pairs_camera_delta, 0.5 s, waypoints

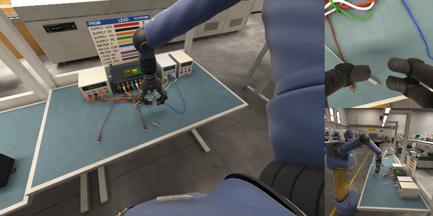R -47 -28 750, 8 70 71, 99 -13 2, 22, tips 0 -23 158, 15 22 160, -15 22 160. Base. Head -15 48. Camera 640, 0 -67 -75

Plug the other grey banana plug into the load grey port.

position x=-7 y=+80 z=-26 rotation rx=-1.7 ry=-32.2 rz=-31.7 grip=-1 thumb thumb_x=+0 thumb_y=+0 thumb_z=+0 index index_x=+0 index_y=+1 index_z=+0 middle middle_x=+0 middle_y=+0 middle_z=+0 | base forward=+0 left=+0 turn_left=+0.0
